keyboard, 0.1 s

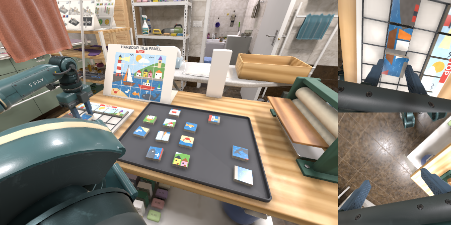R 486 98 -110, 0 100 0, -66 0 75, 110. L -353 345 486, 1 100 1, 34 -1 94, 47. Base. Head 49 34. Camera 1196, 0 56 83, 100 0 0

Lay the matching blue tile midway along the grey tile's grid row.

L> x12
